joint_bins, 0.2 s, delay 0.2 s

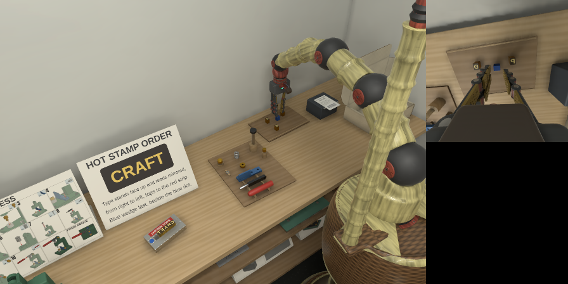R joints 2 53 20 51 0 55 -7, 805 -22 74, 0 0 -100, 10 -100 0, 31. Torso joints 289. Base. Camera -419 681 1113, 72 -20 -66, -34 -94 -9

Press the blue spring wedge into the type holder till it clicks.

128 128 128 128 128 128 128 60 128 128 128 128
